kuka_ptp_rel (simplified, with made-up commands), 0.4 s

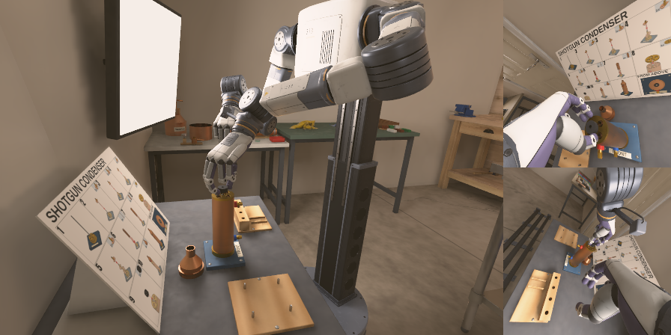R joints 5 17 -23 127 -149 87 166, 405 -70 240, 1 0 -100, 62 79 1, 35, tips 15 21 124, 24 71 125, 7 72 125, -10 40 66, -22 39 60. L joints 69 34 -100 106 28 -78 101, 534 118 203, 0 0 -100, -97 -25 0, 30, tips 15 -24 125, 24 -69 125, 6 -69 125, -10 -41 65, -22 -39 60. Torso joints 860. Base. Camera 815 694 464, -51 -80 -31, -85 53 3

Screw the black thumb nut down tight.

R: PTP_REL {A1 0.09, A2 -0.08, A3 -0.10, A4 0.12, A5 -0.11, A6 0.19, A7 0.13}
L: PTP_REL {A1 -5.52, A2 -11.91, A3 10.36, A4 -14.09, A5 8.95, A6 -26.10, A7 29.23}
L: GRIP(29.6)
